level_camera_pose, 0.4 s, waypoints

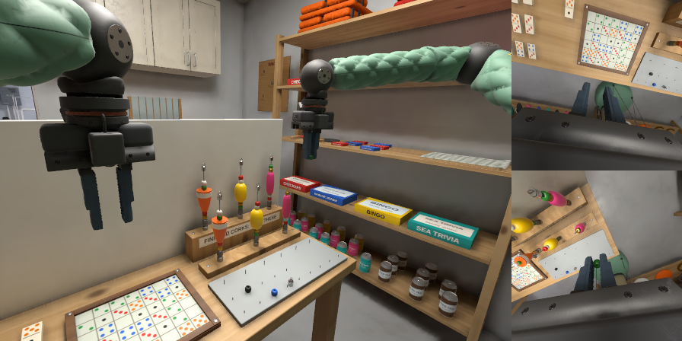R 159 123 683, 0 100 0, 90 0 43, 12. L -189 144 299, 0 100 0, 77 0 63, 24. Camera 401, 1 25 97, 100 -3 0
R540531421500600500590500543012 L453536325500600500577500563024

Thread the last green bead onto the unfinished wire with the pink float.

R529535425500600500580500560000
